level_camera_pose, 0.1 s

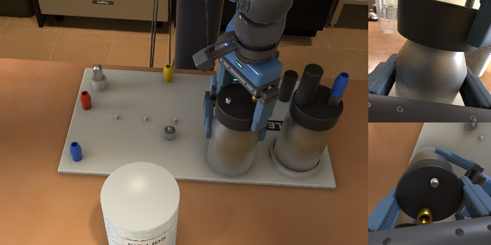R 130 560 519, 0 100 0, -55 0 83, 90. L 130 636 520, -3 8 -100, -100 0 3, 90. Camera 736, 4 76 65, 100 -5 0
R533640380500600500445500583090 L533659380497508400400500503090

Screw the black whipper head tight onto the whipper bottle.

R533640380500600500492500600085 L532660380497509400400500503081
